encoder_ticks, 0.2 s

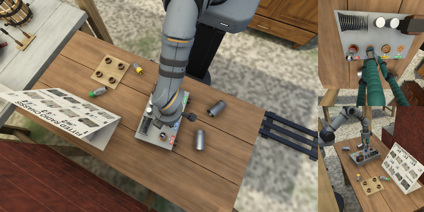R joints 12 -25 48 96 -9 42 38, 606 64 124, 0 2 -100, -61 -79 -1, 39. Torso joints 882. Base. Camera 743 122 820, -24 -17 -95, -46 89 -4
2185,1764,2592,3137,1945,2529,2485,39,882,0,0,2048

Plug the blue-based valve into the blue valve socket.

2184,1764,2602,3134,1945,2521,2488,29,881,0,0,2048
